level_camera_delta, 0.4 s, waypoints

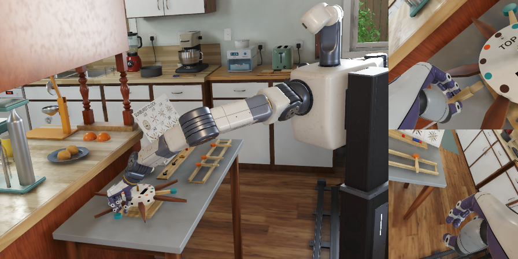R 402 577 2018, 0 100 0, -61 0 80, 17, tips 15 31 124, 24 63 126, 6 64 125, -10 40 66, -21 39 60. L -319 730 1403, 0 100 1, 95 0 -31, 6, tips 15 -36 124, 24 -58 126, 7 -57 125, -10 -43 56, -22 -42 51. Base. Camera 1593, -2 30 95, 100 8 0

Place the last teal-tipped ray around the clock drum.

R501500500500500500501t500500500m500500500r500500500l500500500 L500506500500500500494t501483494i498510497m499509496r500500500l500500500 B500500500
